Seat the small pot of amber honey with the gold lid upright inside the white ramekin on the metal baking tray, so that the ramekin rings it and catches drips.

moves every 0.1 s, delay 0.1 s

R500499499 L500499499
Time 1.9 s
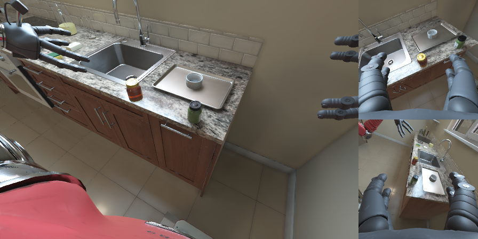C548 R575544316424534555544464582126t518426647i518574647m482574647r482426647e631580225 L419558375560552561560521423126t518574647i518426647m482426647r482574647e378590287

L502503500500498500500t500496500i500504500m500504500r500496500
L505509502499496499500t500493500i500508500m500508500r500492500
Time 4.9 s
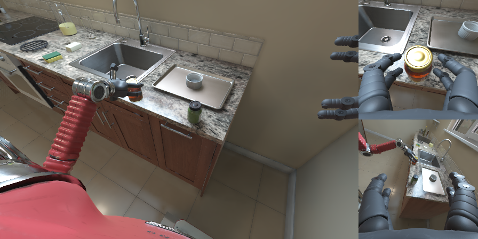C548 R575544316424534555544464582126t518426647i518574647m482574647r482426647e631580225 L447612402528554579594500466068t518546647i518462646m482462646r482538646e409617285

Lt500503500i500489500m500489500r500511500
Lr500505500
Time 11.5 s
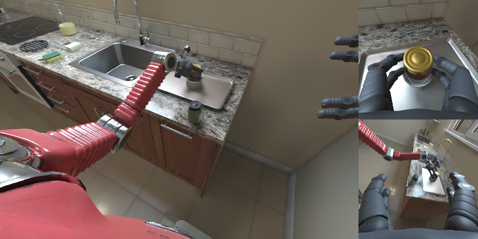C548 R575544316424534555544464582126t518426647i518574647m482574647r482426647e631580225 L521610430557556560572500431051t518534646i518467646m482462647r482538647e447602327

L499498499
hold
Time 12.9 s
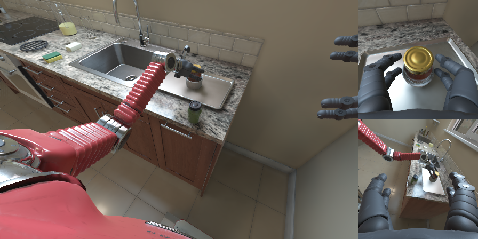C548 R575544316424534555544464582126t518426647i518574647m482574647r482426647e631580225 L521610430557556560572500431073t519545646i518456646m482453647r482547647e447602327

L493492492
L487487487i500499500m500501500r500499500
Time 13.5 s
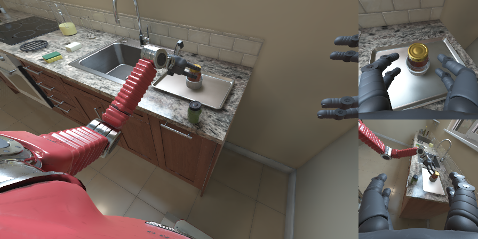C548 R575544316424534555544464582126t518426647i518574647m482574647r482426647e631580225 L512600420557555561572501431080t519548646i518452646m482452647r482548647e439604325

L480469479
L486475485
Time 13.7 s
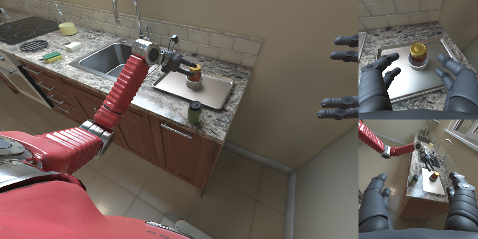C548 R575544316424534555544464582126t518426647i518574647m482574647r482426647e631580225 L508593415557555561572501431080t519548646i518452646m482452647r482548647e434604324

L490481489
L494490494
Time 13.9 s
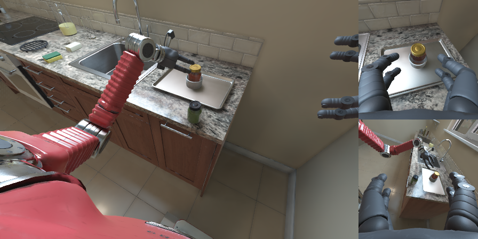C548 R575544316424534555544464582126t518426647i518574647m482574647r482426647e631580225 L505588412557556560572501431080t519548646i518452646m482452647r482548647e431604324

hold
hold
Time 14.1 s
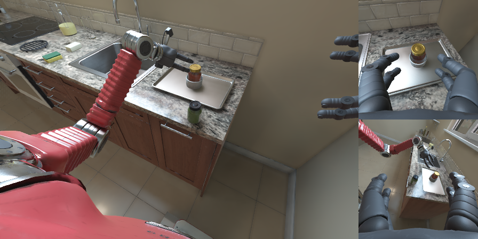C548 R575544316424534555544464582126t518426647i518574647m482574647r482426647e631580225 L504587411557556560572501431080t519548646i518452646m482452647r482548647e430603324

hold
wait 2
L500499500
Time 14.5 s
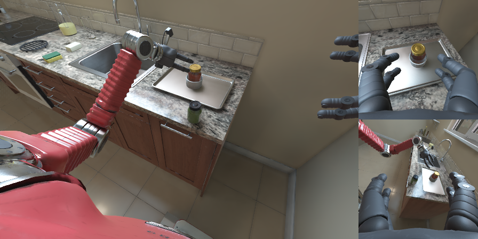C548 R575544316424534555544464582126t518426647i518574647m482574647r482426647e631580225 L504587411557556560572500431080t519548646i518452646m482452647r482548647e430603324

hold
hold
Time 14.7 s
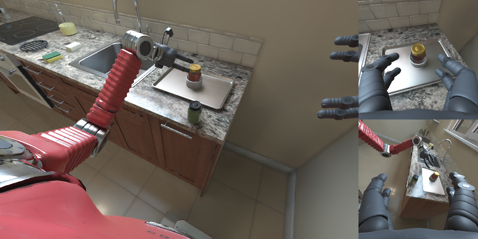C548 R575544316424534555544464582126t518426647i518574647m482574647r482426647e631580225 L504587412557556560572500431080t519548646i518452646m482452647r482548647e430603324

hold
hold
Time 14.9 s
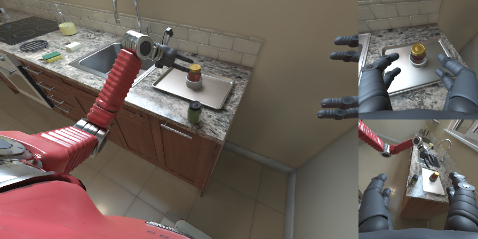C548 R575544316424534555544464582126t518426647i518574647m482574647r482426647e631580225 L504587412557556560572500431080t519548646i518452646m482452647r482548647e430603324

hold
hold
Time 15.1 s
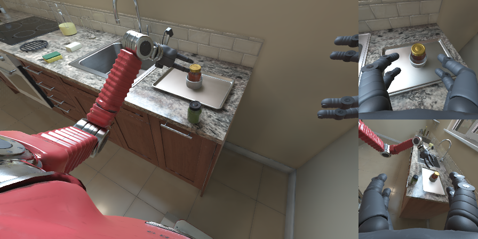C548 R575544316424534555544464582126t518426647i518574647m482574647r482426647e631580225 L504587412557556560572500431080t519548646i518452646m482452647r482548647e430603324

hold
hold
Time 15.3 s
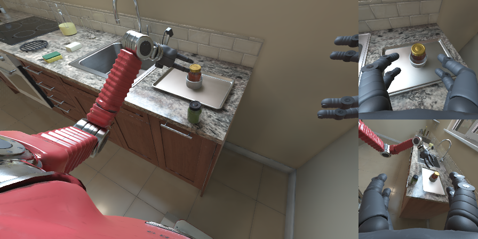C548 R575544316424534555544464582126t518426647i518574647m482574647r482426647e631580225 L504587412557556560572500431080t519548646i518452646m482452647r482548647e430603324

hold
hold
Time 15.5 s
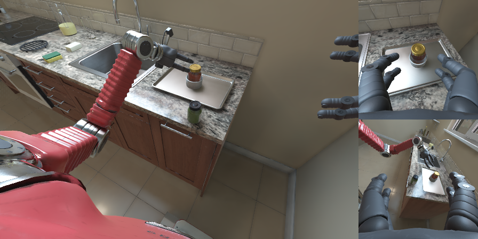C548 R575544316424534555544464582126t518426647i518574647m482574647r482426647e631580225 L504587412557556560572500431080t519548646i518452646m482452647r482548647e430603324

done
